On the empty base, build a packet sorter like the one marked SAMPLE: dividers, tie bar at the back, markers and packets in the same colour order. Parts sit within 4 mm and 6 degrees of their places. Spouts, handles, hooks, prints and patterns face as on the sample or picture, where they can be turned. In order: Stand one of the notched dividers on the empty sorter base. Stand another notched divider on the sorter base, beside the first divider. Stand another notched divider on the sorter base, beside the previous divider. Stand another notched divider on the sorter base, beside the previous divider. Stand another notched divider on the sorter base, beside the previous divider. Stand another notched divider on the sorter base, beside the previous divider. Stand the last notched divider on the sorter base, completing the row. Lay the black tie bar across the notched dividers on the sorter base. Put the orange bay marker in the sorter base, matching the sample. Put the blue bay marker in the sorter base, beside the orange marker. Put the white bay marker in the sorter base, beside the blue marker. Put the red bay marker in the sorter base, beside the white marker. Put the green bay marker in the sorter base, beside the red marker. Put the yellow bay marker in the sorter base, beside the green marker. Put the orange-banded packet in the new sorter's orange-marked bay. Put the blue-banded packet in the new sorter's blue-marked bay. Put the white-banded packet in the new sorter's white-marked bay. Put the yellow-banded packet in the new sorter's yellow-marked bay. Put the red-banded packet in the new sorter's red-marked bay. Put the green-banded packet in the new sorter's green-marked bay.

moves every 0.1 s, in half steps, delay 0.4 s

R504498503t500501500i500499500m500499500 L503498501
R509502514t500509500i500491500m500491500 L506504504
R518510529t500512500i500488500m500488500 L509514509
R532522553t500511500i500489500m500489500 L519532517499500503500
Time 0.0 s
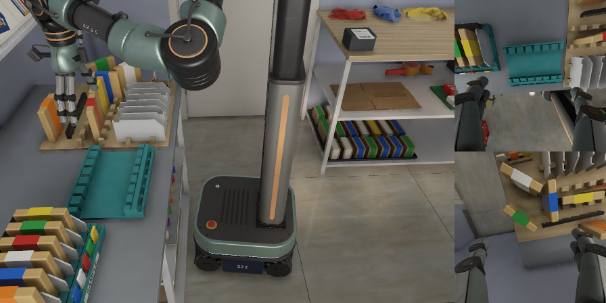C540 R373622562500600500490500400126t500425646i512574647m488574647e451578566 L413611430500600500509500600126t500575645i512426647m488426647e484567398

R546532573t500508499i500490499m500490499 L528552527500498504500
R560536580t500506500i500489500m500489500 L541570536498498505500
R571538575t500506500i500489500m500489500 L553582541499496507500
R576538568t500506500i500488500m500488500 L563584543499496507500
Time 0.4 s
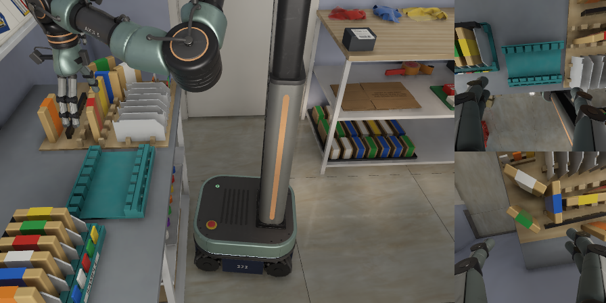C540 R376624567500600500490500400109t500437646i512562647m488562647e454582568 L414615431500600500509500600126t500575645i512426647m488426647e486570399

R585538562t500507500i500489500m500489500 L570582544499494507500
R588538556t500508500i500489500m500489500 L579574545498492510500
R589538548t500508500i500488500m500488500 L586564541496490511500
R593542542t500509500i500488500m500488500 L595558537494488512500
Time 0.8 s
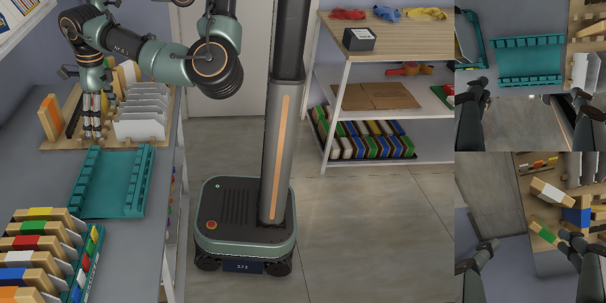C540 R391633584500600500490500400085t500445646i512547647m488547647e466592577 L426633440495600499507501600126t500575645i512426647m488426647e498579406

R594542535t500509500i500488500m500488500 L599546531494486510500
R596546525t500509500i500488500m500488500 L601534523491486509500
R593544514t500511500i500487500m500487500 L595518513488486508500
R578538505t500512500i500487500m500487500 L573506505490488507500
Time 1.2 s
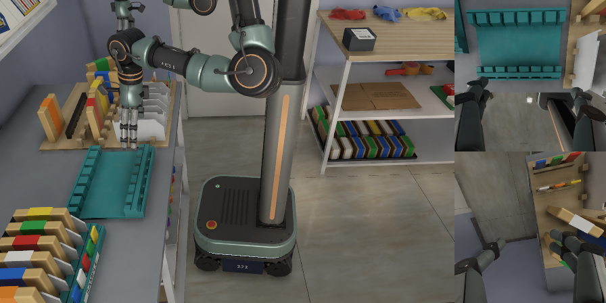C540 R407640592500600500490500400065t500454646i512535647m488535647e484601585 L441645447489599496500504600126t500575645i512426647m488426647e520586418

R560530500t500512500i500494500m500494500 L551500500491492504500
R535516499t500513500i500494500m500494500 L525498497495496503500
Rt500513500 L508500498
R500500500t500502499i500497499m500497499
